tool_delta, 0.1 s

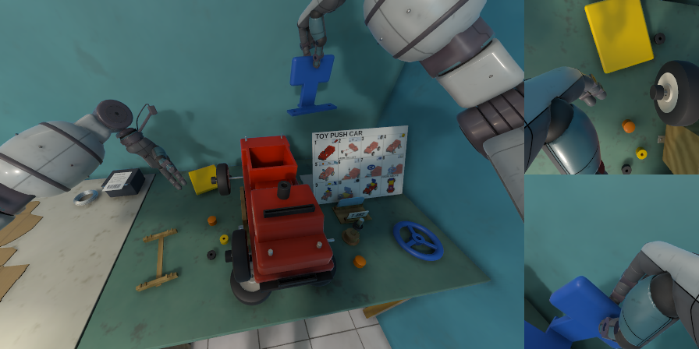R 161 96 658, 22 96 14, -38 -5 92, 6, tips 22 39 153, 24 75 154, 9 55 78. L -292 413 446, 70 50 -51, 24 -84 -48, 119, tips 21 28 143, 30 -144 144, 5 -144 145. Base. Head -9 41. Camera 1411, 0 66 75, 100 0 0

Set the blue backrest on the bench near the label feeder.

R503498496500500500494t505532488i506469487m500500500 L497502499500500500500t500500499i500499500m500499500 B481519500 E499500
